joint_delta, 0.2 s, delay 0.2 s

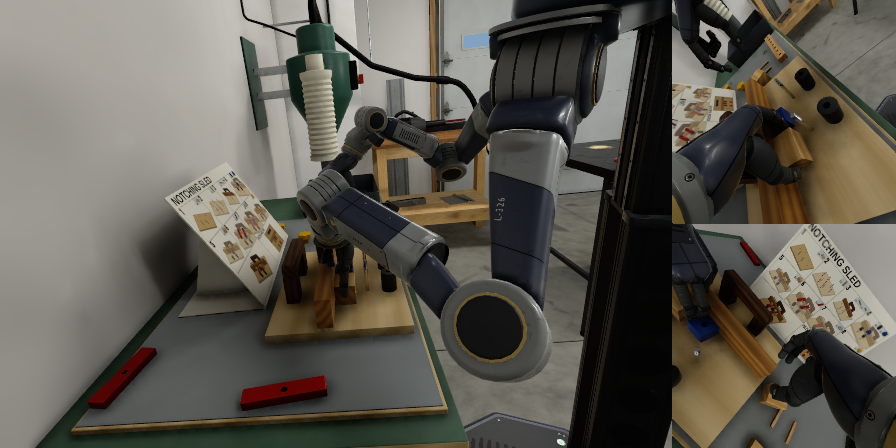R joints 33 49 -62 101 45 -81 6, 503 -61 156, 1 0 -100, 77 64 0, 42, tips 15 18 124, 23 75 125, 6 75 125, -10 40 66, -22 39 60. L joints 72 41 -87 108 65 -76 -41, 404 149 71, 2 1 -100, -37 93 0, 65, tips 15 -7 125, 24 -86 126, 6 -86 126, -10 -41 61, -21 -40 55. Torso joints 633. Base. Camera 131 722 417, 41 -85 -33, -91 -40 -11

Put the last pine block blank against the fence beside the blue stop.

R500499499500499501500501t500500500i500500500m500500500r500500500l500500500 L572470483498551528423499t500499500i500500500m500500500r500500503l500500504
